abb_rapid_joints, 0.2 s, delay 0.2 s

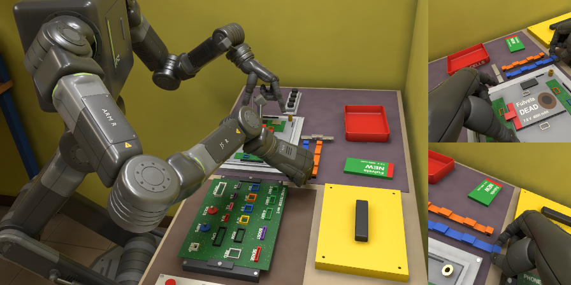R joints 50 49 -74 113 18 -63 96, 485 -159 6, 13 31 -94, 96 -29 3, 2, tips 15 34 124, 16 57 125, 6 45 63, -10 43 56, -22 42 51. L joints 20 24 -24 122 37 -79 33, 420 75 75, -8 -40 -91, -97 26 -3, 69, tips 15 11 123, 15 -104 124, 6 -44 74, -10 -40 66, -21 -39 59. Torso joints 270. Base. Camera 362 -992 636, -7 85 -53, 99 2 -10
T_ROB_R: MoveAbsJ [49.7,48.9,-73.8,112.8,18.4,-62.9,96.5], vmax, fine, tool0;
T_ROB_R: g_MoveTo 1.8;
T_ROB_R: Set_thumb [14.9,34.4,123.7];
T_ROB_R: Set_index [15.9,57.0,125.4];
T_ROB_R: Set_middle [6.3,45.4,62.7];
T_ROB_R: Set_ring [-10.1,43.1,55.6];
T_ROB_R: Set_little [-21.8,41.6,51.1];
T_ROB_L: MoveAbsJ [19.8,24.4,-23.9,122.4,37.0,-78.9,32.8], vmax, fine, tool0;
T_ROB_L: g_MoveTo 69.4;
T_ROB_L: Set_thumb [15.0,10.8,123.3];
T_ROB_L: Set_index [15.1,-103.7,124.3];
T_ROB_L: Set_middle [5.9,-43.6,74.4];
T_ROB_L: Set_ring [-10.1,-39.7,66.3];
T_ROB_L: Set_little [-21.3,-39.1,59.5];
Set_torso [269.9];
Set_base [0.0,0.0,0.0];

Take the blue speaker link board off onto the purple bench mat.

T_ROB_R: MoveAbsJ [50.2,49.1,-73.4,113.6,19.2,-63.7,96.2], vmax, fine, tool0;
T_ROB_R: g_MoveTo 5.4;
T_ROB_R: Set_thumb [14.6,31.6,123.1];
T_ROB_R: Set_index [15.7,59.6,124.9];
T_ROB_R: Set_middle [6.3,44.8,62.8];
T_ROB_R: Set_ring [-10.4,42.5,55.7];
T_ROB_R: Set_little [-21.2,40.9,51.3];
T_ROB_L: MoveAbsJ [18.1,24.5,-24.3,121.3,36.2,-76.5,31.8], vmax, fine, tool0;
T_ROB_L: g_MoveTo 45.8;
T_ROB_L: Set_thumb [15.0,-3.2,124.3];
T_ROB_L: Set_index [15.1,-83.6,125.6];
T_ROB_L: Set_middle [5.9,-43.6,74.3];
T_ROB_L: Set_ring [-10.1,-39.7,66.2];
T_ROB_L: Set_little [-20.9,-39.1,59.5];
